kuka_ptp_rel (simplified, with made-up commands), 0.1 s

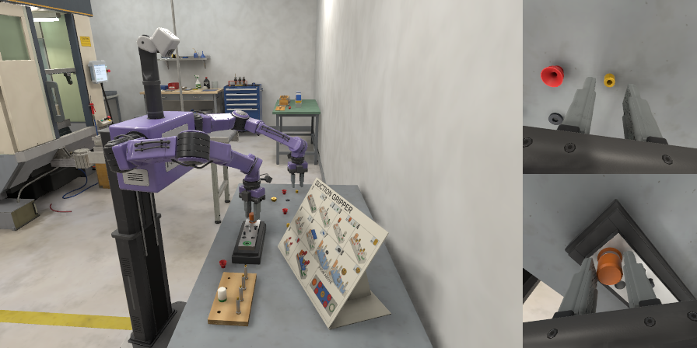R joints 103 14 62 100 -59 -75 -148, 430 4 86, -1 0 -100, 93 -36 -1, 33. L joints 84 66 76 77 -64 -84 -29, 526 469 46, 0 0 -100, 90 43 0, 34. Torso joints 821. Base. Camera 803 -1137 689, -26 90 -34, 96 27 -2

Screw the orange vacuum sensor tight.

R: PTP_REL {A1 0.05, A2 -0.03, A3 -0.06, A4 -0.01, A5 0.04, A6 0.07, A7 -0.06}
